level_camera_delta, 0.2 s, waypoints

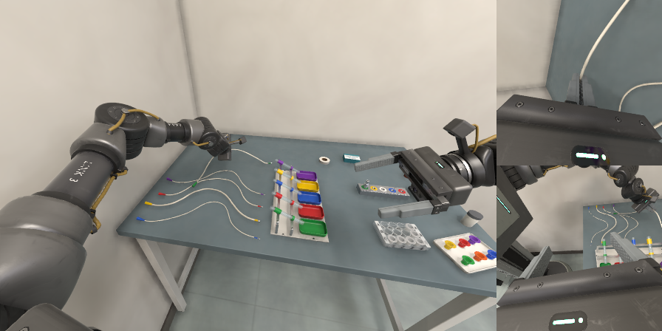R 247 258 285, -92 37 9, 6 -10 99, 110. L -86 459 764, 13 59 79, 2 80 -60, 3. Camera 544, 0 58 81, 100 0 0

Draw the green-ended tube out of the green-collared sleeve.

R500500500 L509543534499498500497
